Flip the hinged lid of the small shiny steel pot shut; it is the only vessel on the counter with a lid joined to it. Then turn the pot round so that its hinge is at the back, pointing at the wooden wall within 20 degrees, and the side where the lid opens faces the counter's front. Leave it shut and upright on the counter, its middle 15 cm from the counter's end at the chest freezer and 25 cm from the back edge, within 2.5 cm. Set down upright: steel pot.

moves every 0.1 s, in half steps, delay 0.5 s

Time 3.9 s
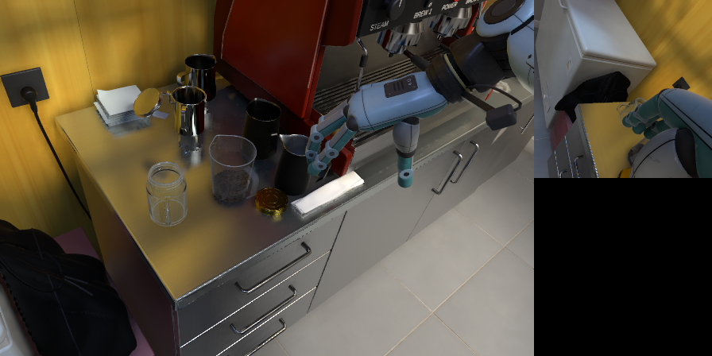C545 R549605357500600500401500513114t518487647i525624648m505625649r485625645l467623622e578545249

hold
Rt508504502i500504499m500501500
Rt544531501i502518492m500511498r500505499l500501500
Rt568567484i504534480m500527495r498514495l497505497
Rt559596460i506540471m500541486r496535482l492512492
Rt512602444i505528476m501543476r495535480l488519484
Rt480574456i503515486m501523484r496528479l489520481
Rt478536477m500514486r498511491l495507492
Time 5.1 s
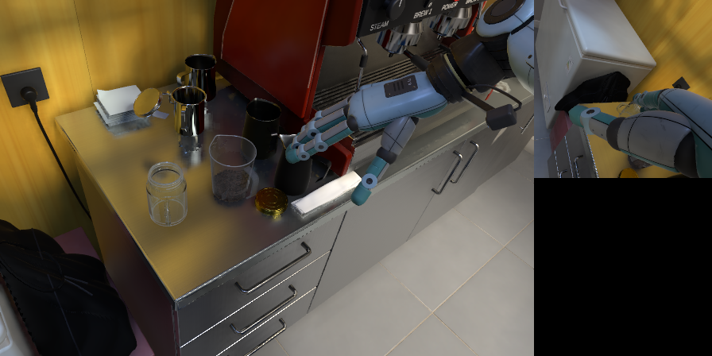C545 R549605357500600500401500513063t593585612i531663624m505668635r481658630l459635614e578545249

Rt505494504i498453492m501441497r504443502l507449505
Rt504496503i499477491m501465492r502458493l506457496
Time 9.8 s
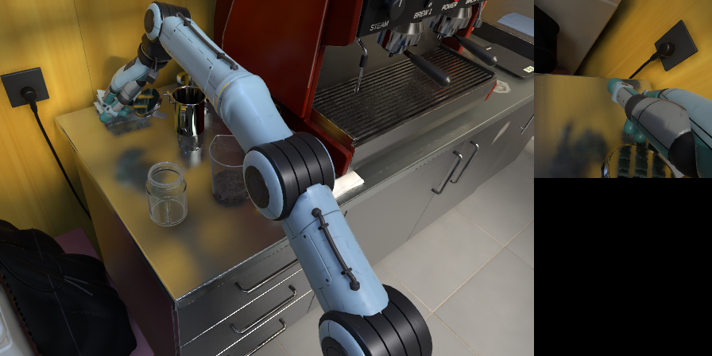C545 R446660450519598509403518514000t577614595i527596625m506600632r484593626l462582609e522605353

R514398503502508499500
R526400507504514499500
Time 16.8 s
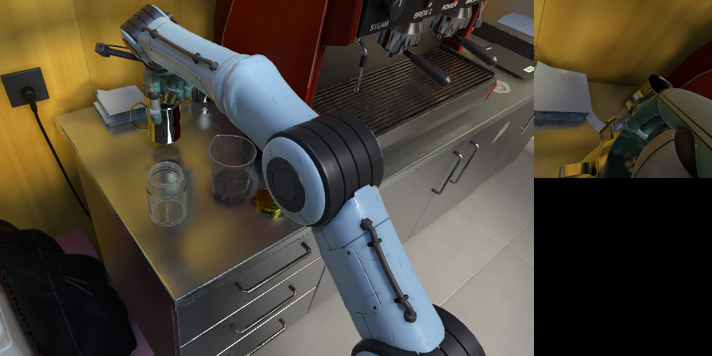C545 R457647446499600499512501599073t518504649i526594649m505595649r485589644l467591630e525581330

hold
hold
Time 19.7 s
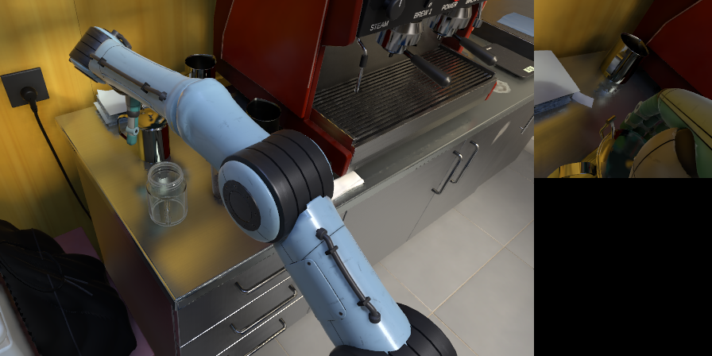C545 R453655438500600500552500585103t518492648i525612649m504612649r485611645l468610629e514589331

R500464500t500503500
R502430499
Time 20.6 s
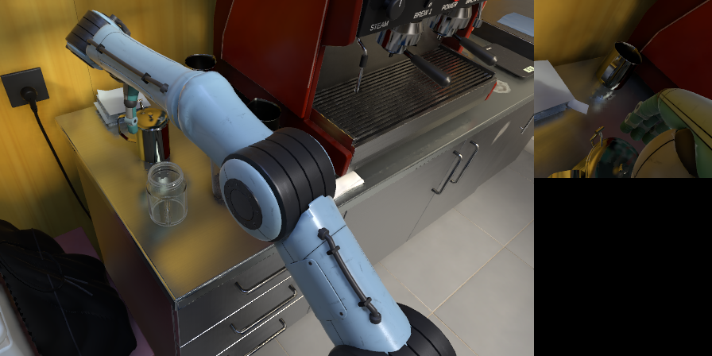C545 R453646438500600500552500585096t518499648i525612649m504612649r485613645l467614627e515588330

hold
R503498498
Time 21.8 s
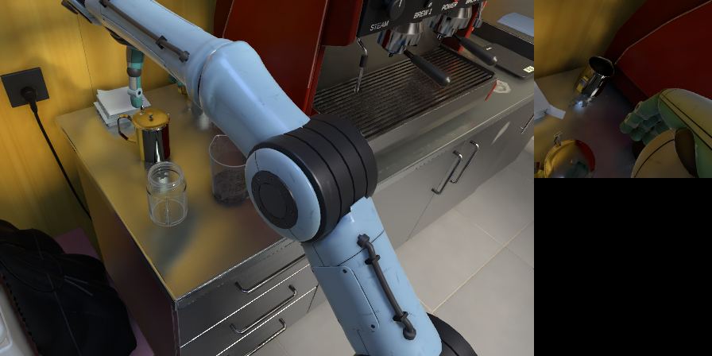C545 R459624429500600500552500585096t518499648i525612649m504612649r485613645l467614627e521576322

hold
hold
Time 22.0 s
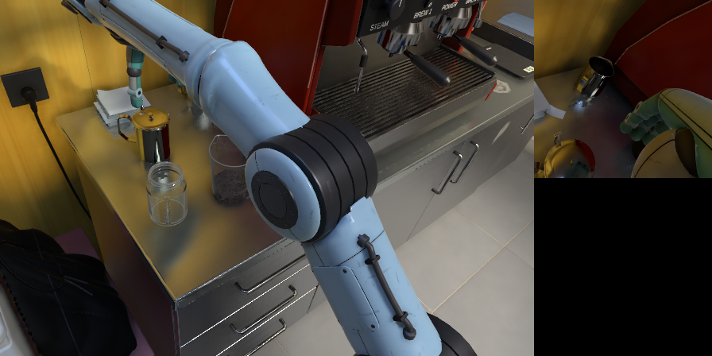C545 R459624429500600500552500585096t518499648i525612649m504612649r485613645l467614627e521576322

hold
hold
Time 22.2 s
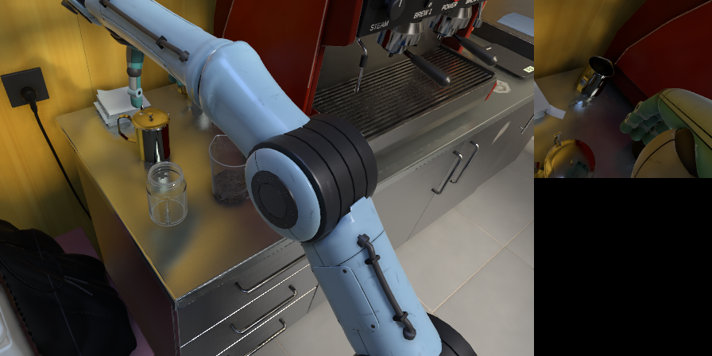C545 R459624429500600500552500585096t518499648i525612649m504612649r485613645l467614627e521576322

done
